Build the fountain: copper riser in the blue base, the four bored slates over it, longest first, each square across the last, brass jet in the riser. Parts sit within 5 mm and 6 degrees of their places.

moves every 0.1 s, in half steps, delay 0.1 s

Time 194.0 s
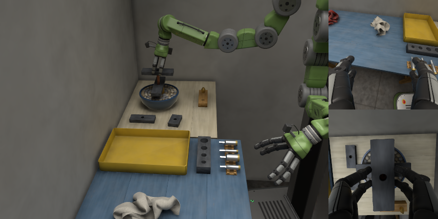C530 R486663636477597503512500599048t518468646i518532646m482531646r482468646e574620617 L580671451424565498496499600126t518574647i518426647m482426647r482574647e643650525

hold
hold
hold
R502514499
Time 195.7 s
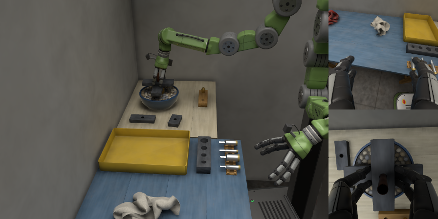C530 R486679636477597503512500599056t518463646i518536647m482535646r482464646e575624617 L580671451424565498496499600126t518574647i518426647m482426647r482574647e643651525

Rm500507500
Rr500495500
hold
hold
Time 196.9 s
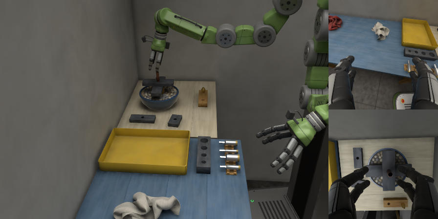C530 R482651629477597502512501599065t518460646i518540647m482541647r482459646e570614616 L581659451424565498496499600126t518574647i518426647m482426647r482574647e642650521

R463428428497500499500
R469430430496500499500
R477444444
R487462462
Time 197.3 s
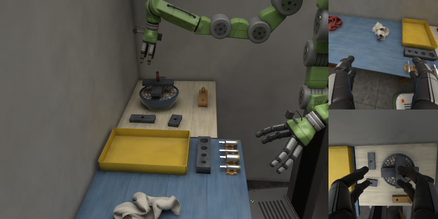C530 R474637614478598500513503599065t518460646i518540647m482541647r482459646e562600610 L580659451424565498496499600126t518574647i518426647m482426647r482574647e642650521

R496480482
R501492496
hold
hold
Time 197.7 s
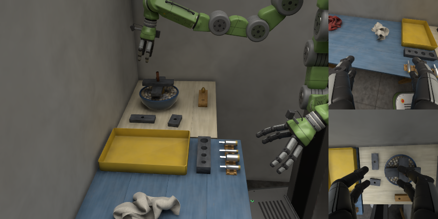C530 R473633611478598499513503599065t518460646i518540647m482541647r482459646e560596608 L580659451424565498496499600126t518574647i518426647m482426647r482574647e642650521

hold
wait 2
L504498499
hold
hold
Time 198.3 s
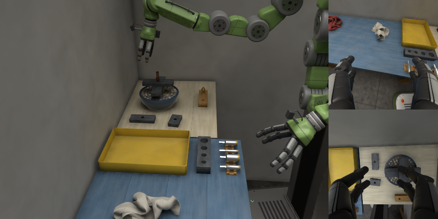C530 R473633611478597499512504599065t518460646i518540647m482541647r482459646e560596608 L580659451424565498496499600126t518574647i518426647m482426647r482574647e642650521

hold
R502502499 L502502499
R504512499e498518501 L502512499e500514500
R504526499e498534501 L502528499e499530498
R502542499e498542501 L503540501e500540500
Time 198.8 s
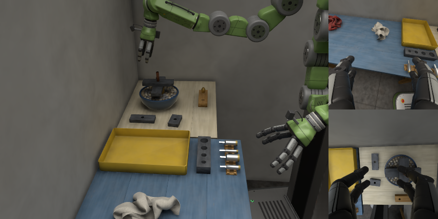C530 R473634611478597499512504599065t518460646i518540647m482541647r482459646e560597608 L580660451424565498496499600126t518574647i518426647m482426647r482574647e642650521

R500548500e500544500 L503550501e501542504
R503548501e500546500 L502550499e501544504
R504544501e500544500 L502544499e500544500
R504540501e500542500 L504540499e499544498
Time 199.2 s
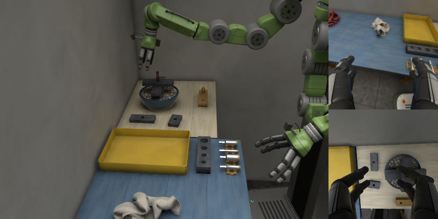C530 R473645611478598499512504599065t518460646i518540647m482541647r482459646e560607608 L580670451424565498496499600126t518574647i518426647m482426647r482574647e642660522

R504540499e500542500 L504540501e500542500
R502538499e498540501 L503540501e500542500
R502540499e498540501 L502540499e502542499
R502540499e498540501 L502540499e501542497
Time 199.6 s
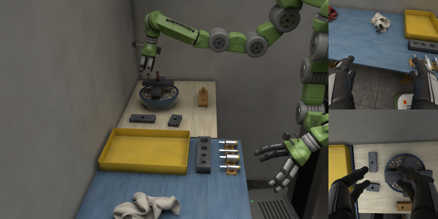C530 R473654611478597499512504599065t518460646i518540647m482541647r482459646e560617608 L581679451424564498496499600126t518574647i518426647m482426647r482574647e642669522

R502538499e500540500 L502540499e499542498
R503530501e498536501 L502532499e501540496
R503518501e498524501 L503518501e500532494
hold
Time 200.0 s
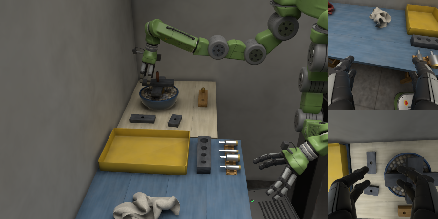C530 R473663611478598499512504599065t518460646i518540647m482541647r482459646e560625608 L580688451424565498496499600126t518574647i518426647m482426647r482574647e642678521

L502500499
hold
hold
hold
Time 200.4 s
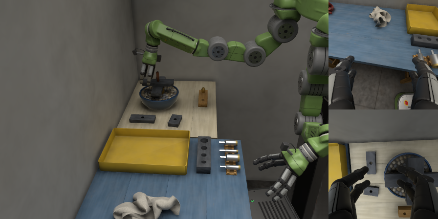C530 R473663611478597499512504599065t518460646i518540647m482541647r482459646e560626608 L581688451424565498496499600126t518574647i518426647m482426647r482574647e642680521

R496508482499500503500
R488518464499500504500
R482540447503500509500
R479560437503500516500
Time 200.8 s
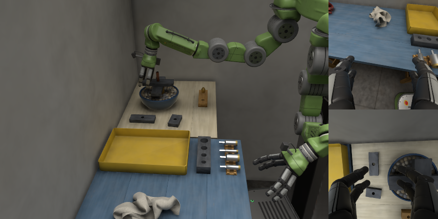C530 R470668604474597500512504599065t518460646i518540647m482541647r482459646e560629604 L580688451424565498496499600126t518574647i518426647m482426647r482574647e642680521

R481580443504500511500
R485590454
R487594468503502497500
R492594482501502491500
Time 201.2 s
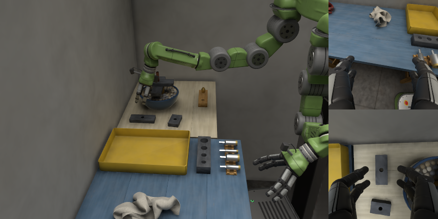C530 R466684594471596502512502599065t518460646i518540647m482541647r482459646e561636599 L581689451424565498496499600126t518574647i518426647m482426647r482574647e642680521

R496578489502500493500
R501556496501500497500
R502532499500500500500
R503512501
